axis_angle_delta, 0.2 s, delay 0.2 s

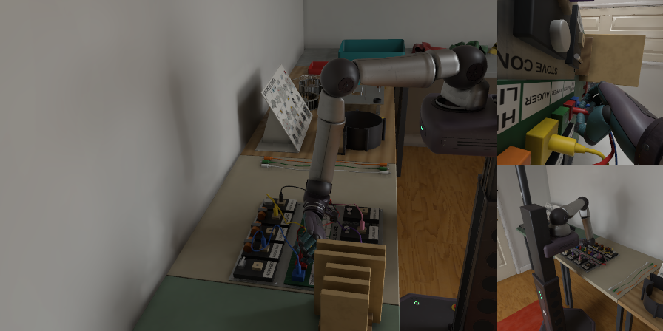R 463 321 40, 55 57 -61, -66 74 10, 1, tips 15 35 106, 18 57 109, 7 45 63, -11 43 56, -22 42 51. Base. Camera 279 1360 885, 25 -85 -46, -97 -25 -6

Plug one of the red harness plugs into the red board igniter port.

position: -0.1 0.2 0.0; rotation: -0.69 0.37 0.63 0.2; gripper: 0.0; thumb: 0.6 2.5 -1.8; index: 0.7 -2.8 -2.3; middle: 0.0 0.0 0.0; ring: 0.0 0.0 0.0; little: 0.0 0.0 0.0
base: 0.0 0.0 0.0
